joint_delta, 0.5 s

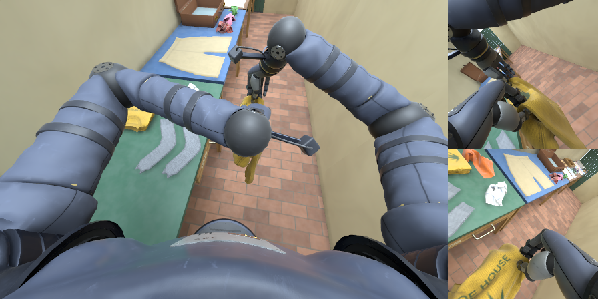R joints 78 29 -65 103 60 -95 53, 549 -74 1063, -15 -3 -99, 97 20 -15, 0, tips 15 41 123, 21 56 126, 4 56 125, -13 51 122, -28 52 110. L joints 88 9 -86 128 41 -103 96, 402 -78 1062, 21 -6 -98, -94 26 -22, 0, tips 17 -44 121, 21 -60 125, 4 -59 125, -13 -55 121, -28 -56 109. Torso joints 718. Base. Head 3 58. Camera 119 3 1414, 53 3 -85, 5 -100 0

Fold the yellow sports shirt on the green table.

R501498499499499499501500t502517493i499488495m500495498r500500500l500500500 L500504501502500502499499t500490496i500511496m500505498r500500500l500500500 B500500422 E499500
